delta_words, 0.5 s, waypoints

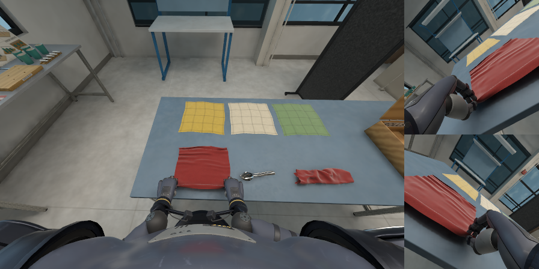R 119 680 176, 0 95 31, 2 -31 95, 0, tips 16 43 122, 21 56 125, 4 55 124, -13 52 121, -28 54 110. L -132 679 179, 0 95 30, -2 30 -95, 0, tips 15 -43 122, 21 -56 125, 4 -55 124, -13 -52 122, -28 -54 109. Base. Head 0 54. Camera 715, 0 81 58, 100 0 0

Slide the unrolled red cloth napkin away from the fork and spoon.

R down 5 near 6 tipnear 1t501505498i499495499m500499499r500500500l500501500 L down 5 near 6 tipnear 1t500494498i500505498m500501499r500499500l500499500 B500500500 E500500
